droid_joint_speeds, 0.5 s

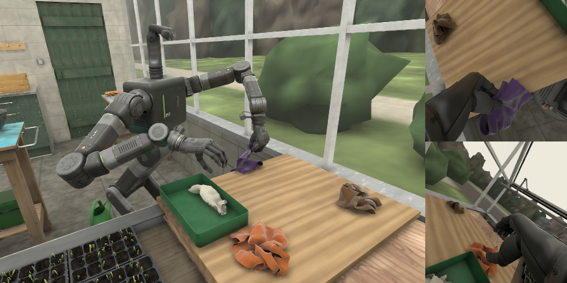R joints -4 61 5 137 -155 50 -137, 451 -299 994, 56 8 -82, 82 9 57, 50, tips 15 14 124, 21 79 125, 4 79 126, -12 80 122, -27 81 109. L joints 109 26 -122 94 101 -61 36, 449 112 888, -49 24 -84, -76 37 54, 0, tips 15 -38 126, 22 -52 126, 3 -50 126, -13 -47 122, -28 -49 110. Torso joints 281. Base. Camera 779 -998 1379, -41 84 -36, 90 43 -4

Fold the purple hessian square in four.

[0.00, 0.00, 0.00, 0.00, 0.00, 0.00, 0.00, 0.48, 0.000, 0.000, 0.000, 0.000, 0.000, 0.000, 0.000, 0.000, 0.000, 0.000, 0.000, 0.000, 0.000, 0.000, 0.000, -0.03, -0.05, 0.02, -0.09, 0.04, -0.05, -0.05, 1.00, 0.000, 0.000, 0.000, 0.000, 0.000, 0.000, 0.000, 0.000, 0.000, 0.000, 0.000, 0.000, 0.000, 0.000, 0.000, 0.000, 0.000, 0.000, 0.000]
